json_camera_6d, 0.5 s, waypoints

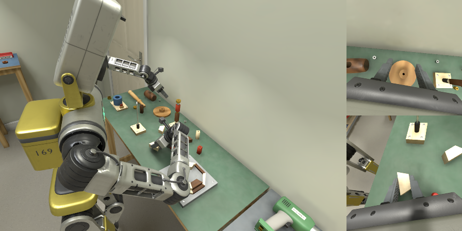R -92 147 1038, -60 39 70, 52 -48 71, 27. L -60 -140 1279, 48 50 72, 47 55 -69, 58. Base. Camera 780, 7 -81 -59
{"right": {"position": [-0.092, 0.147, 1.038], "rotation": [-0.610, -0.788, -0.085, 0.519, -0.478, 0.709], "gripper": 0.027}, "left": {"position": [-0.060, -0.140, 1.279], "rotation": [0.739, -0.673, -0.030, 0.469, 0.547, -0.693], "gripper": 0.058}, "base": [0.000, 0.000, 0.000]}

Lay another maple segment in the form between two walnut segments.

{"right": {"position": [-0.047, 0.169, 0.962], "rotation": [-0.306, -0.939, 0.156, 0.891, -0.224, 0.396], "gripper": 0.015}, "left": {"position": [-0.060, -0.140, 1.279], "rotation": [0.739, -0.673, -0.030, 0.469, 0.547, -0.693], "gripper": 0.058}, "base": [0.000, 0.000, 0.000]}
